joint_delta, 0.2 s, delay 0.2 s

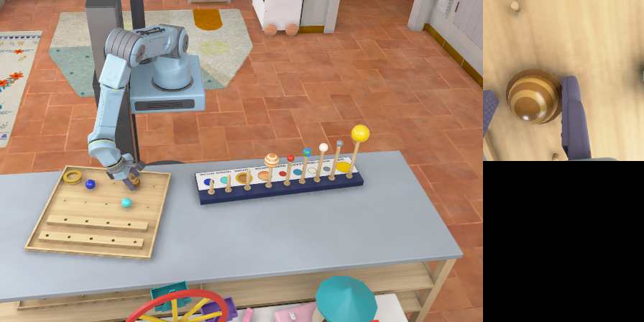R joints 111 62 -12 104 51 46 4, -106 -445 25, 41 -10 -91, -21 -98 1, 61. Torso joints 511. Camera 27 -1695 1199, 15 75 -65, 99 -15 5

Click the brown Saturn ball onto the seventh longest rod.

R496501497501500498504460
